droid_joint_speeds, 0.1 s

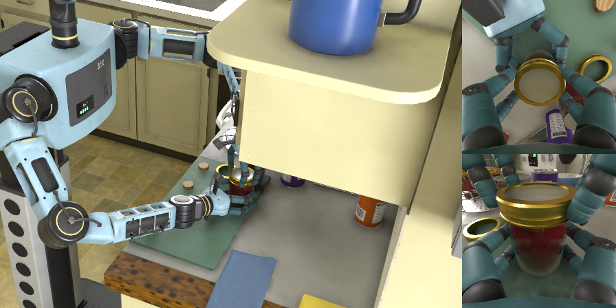R joints 41 25 -74 86 125 -7 10, 510 109 44, 40 89 -21, 91 -41 0, 61, tips 19 -39 131, 19 39 131, -19 39 131, -19 -40 131. L joints 86 30 -89 88 -94 89 -169, 510 110 110, 0 0 -100, -69 73 0, 58, tips 20 37 131, 19 -37 131, -19 -36 131, -19 38 131. Torso joints 783. Base. Camera 905 -1123 1041, -28 78 -56, 93 37 7

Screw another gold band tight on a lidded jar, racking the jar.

[0.00, 0.00, -0.01, 0.01, 0.01, 0.01, -0.01, 0.45, 0.000, -0.047, 0.001, 0.000, 0.071, 0.005, 0.000, 0.071, 0.005, 0.000, -0.082, 0.005, 0.01, 0.01, 0.01, 0.01, 0.01, 0.01, 0.01, 0.61, 0.000, 0.000, 0.000, 0.000, 0.000, 0.000, 0.000, 0.000, 0.000, 0.000, 0.000, 0.000, 0.000, 0.000, 0.000, 0.00]
